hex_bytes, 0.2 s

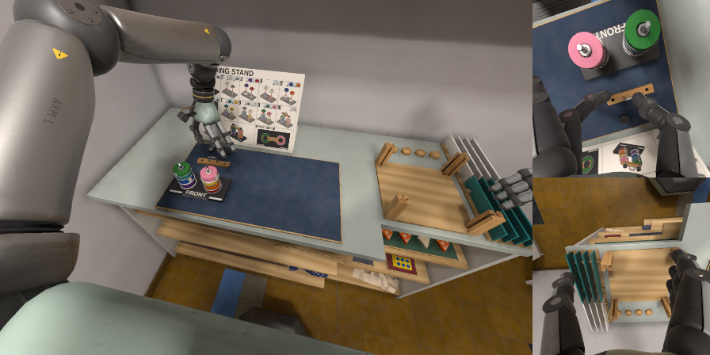R 576 355 232, 0 100 0, -98 0 20, 126, tips 0 -75 145, 23 74 147, 0 74 147, -23 74 147. L -204 449 521, -14 97 -22, -83 0 55, 28, tips 0 24 145, 23 -101 131, 0 -22 147, -23 -102 130. Base. Head 12 50. Camera 595, 0 77 64, 100 0 0

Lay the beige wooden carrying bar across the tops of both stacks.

8008008008008008000008008008008008008008008008008008008007978617EA8D47C74CCC5B800800800800815809800800800800800800800800800800800
